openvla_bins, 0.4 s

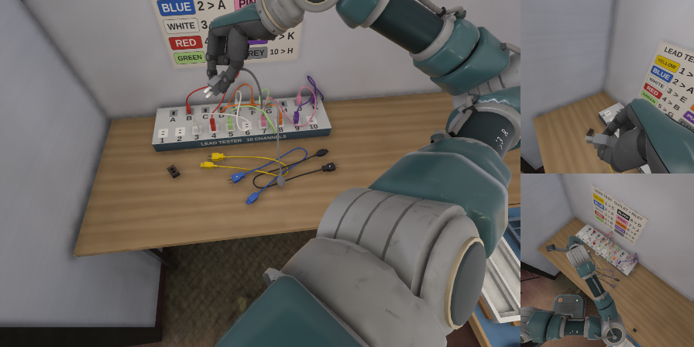R -76 -166 434, -36 74 57, -69 -62 38, 2, tips 12 34 125, 16 57 126, 7 45 63, -10 43 56, -22 42 50. Base. Head -45 57. Camera 693, 0 -54 -84

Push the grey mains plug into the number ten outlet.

144 98 63 163 111 55 1 128 128 128 128 128 128 128 128 128 128 128 128 128 128 128 128 128 128 128 128
